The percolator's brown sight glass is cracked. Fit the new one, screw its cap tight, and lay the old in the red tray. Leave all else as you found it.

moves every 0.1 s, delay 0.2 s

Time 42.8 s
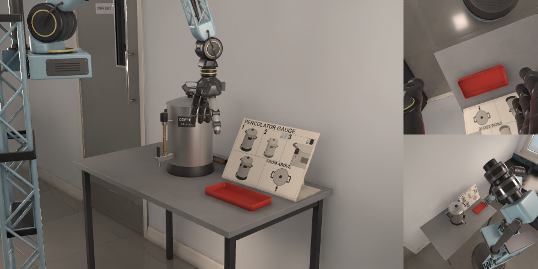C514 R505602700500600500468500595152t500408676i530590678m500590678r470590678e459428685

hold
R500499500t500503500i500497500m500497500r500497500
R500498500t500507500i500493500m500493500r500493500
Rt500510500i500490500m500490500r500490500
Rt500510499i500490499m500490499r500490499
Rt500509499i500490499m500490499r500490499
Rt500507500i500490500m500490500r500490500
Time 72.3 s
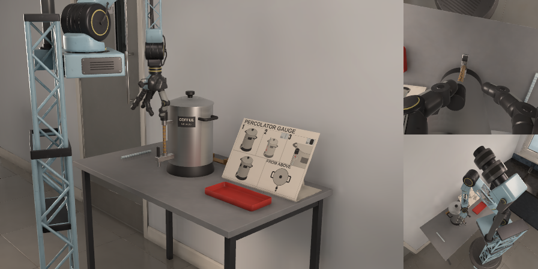C514 R448612803500600499426501567041t500465676i530623658m500529678r470622659e443429789

R516501517t500511499
R522500493t500513498
R528499476t500506499
R524499473t500501500
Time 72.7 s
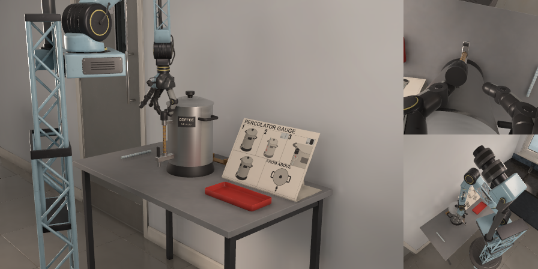C514 R457612812500600499425501567043t500464676i530623658m500530678r470622659e451431785

R501500480t500498500
R480499486
R476500476m500498500
R482500466m500493499
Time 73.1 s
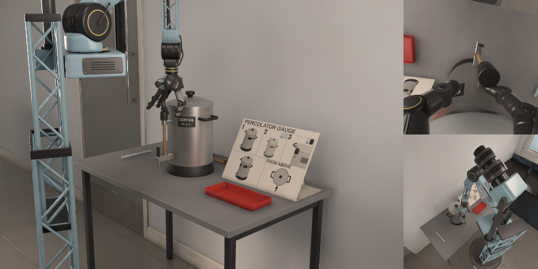C514 R465612803500600501425499567040t500469676i530623658m500532678r470622659e457430780

R483500483m500487499
R479500506m500486498
R482500512m500496499
R492500505m500501500
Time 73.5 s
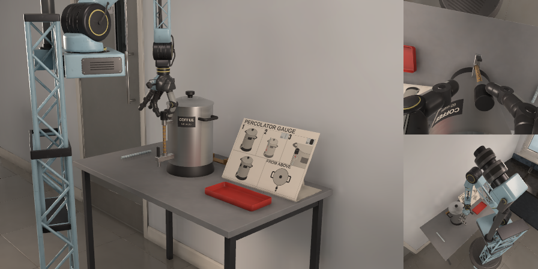C514 R456612795500600501425499567042t500468676i530623658m500533678r470622659e450428783

hold
hold
R495500512
R492500521
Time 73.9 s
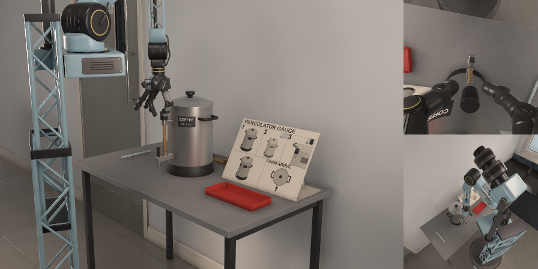C514 R452612797500600500425500566039t500468676i530623658m500529678r470622659e446428786

R502500518
R515500514
R517500520
R513500524t500506499
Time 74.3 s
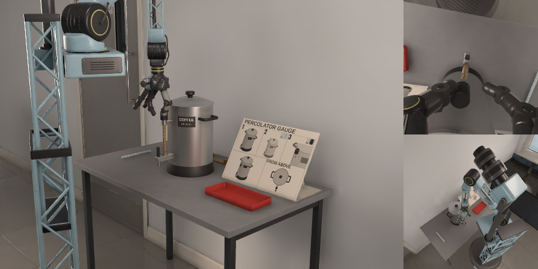C514 R450612803500600499426501567043t500464676i530623658m500530678r470622659e445429787

R513500512t500508499
R518500495t500507499
R520500484t500503500
R515500480t500499500
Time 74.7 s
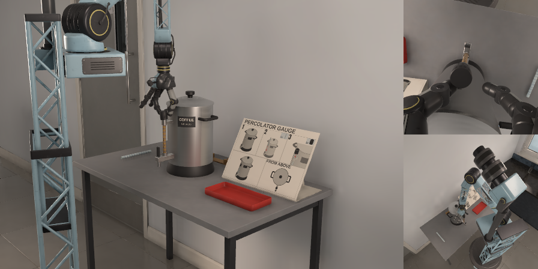C514 R457612810500600499425500566041t500466676i530623658m500530678r470622659e451430785

R499499484
R486499486
R483500481
R488501479
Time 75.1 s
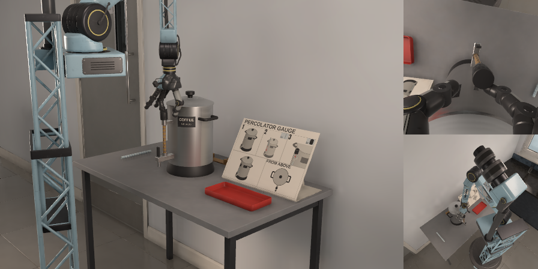C514 R462612803500600501425499566041t500468676i530623658m500532678r470622659e456429780

R487501489m500492499
R482500503m500492499
R480500515m500497499
R485500519m500501500
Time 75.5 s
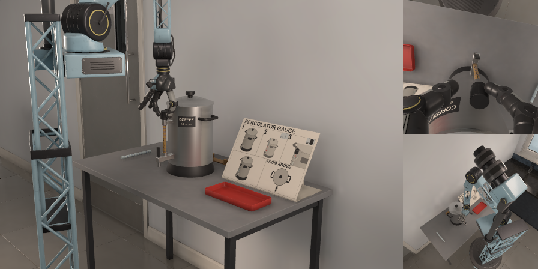C514 R456612797500600501425499566042t500467676i530623658m500532678r470622659e450428783

R501500516
R515500513
R516501519t500502500
R511501521t500504500
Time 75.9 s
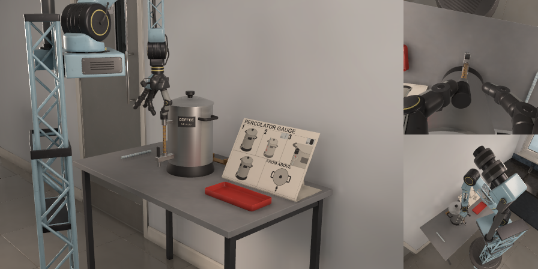C514 R451612803500600500425501567041t500465676i530623658m500530678r470622659e445428787

R512500510t500505499e511503495
R516501495t500506499e512502493
R507502485t500503500
R492503481t500501500
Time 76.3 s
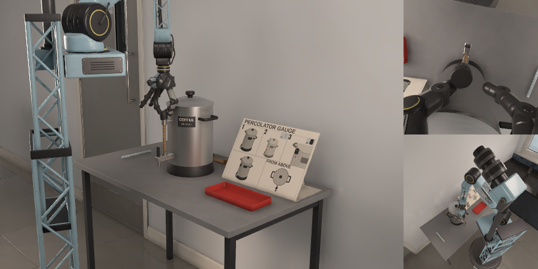C514 R457612809500600500425500566041t500466676i530623658m500530678r470622659e451430785

R489502487t500499500
R494500496
hold
Rt500501500i500501499m500499500r500502498
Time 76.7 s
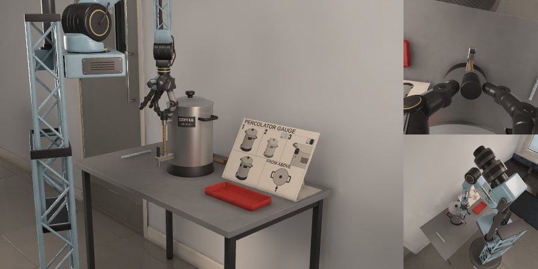C514 R456613803500600500425500566039t500468676i530623658m500530678r470622659e450430785

Rt500505500m500495500
hold
Rt500504500i500502498m500495500r500503497
Rt500501500m500499500
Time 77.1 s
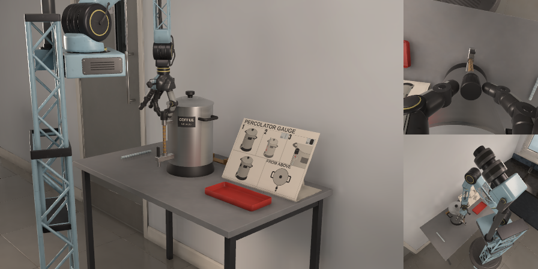C514 R456613803500600500425500566037t500469676i530623659m500529678r470622660e450430785

Rt500508498i500501499m500487496r500502498
Rt500516494i500497502m500474490r500498501
Rt500523491i500494505m500466484r500495504
Ri500493506m500467485r500493505
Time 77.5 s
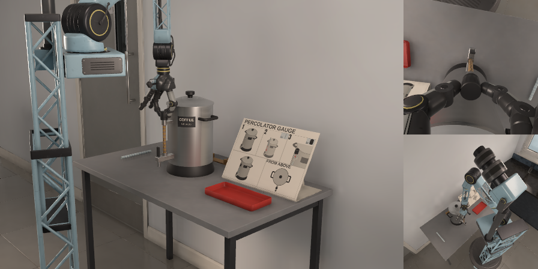C514 R456613803500600500425500566030t500472676i530622660m500525678r470621660e450430785

R500499500t500523491i500494504m500466485r500495504
R500497500i500495503r500497502
Ri500495503
R500499499i500493504r500500499
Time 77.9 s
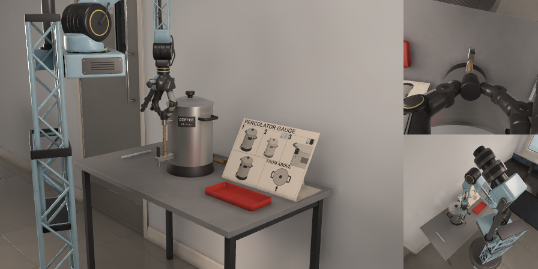C514 R456613803500600500425500566027t500474675i530613667m500523677r470610669e450430785

Ri500492504r500501499
hold
R500498500i500494503
R500487500i500493503
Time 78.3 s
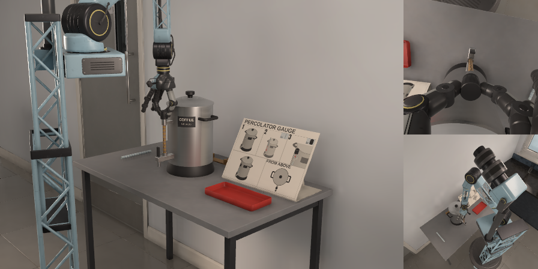C514 R456612803500600500425500566027t500474675i530605671m500524677r470605672e450429784

R498477501500499500500
R485475505499492500500
R471483511499484499500
R461501519498476499500
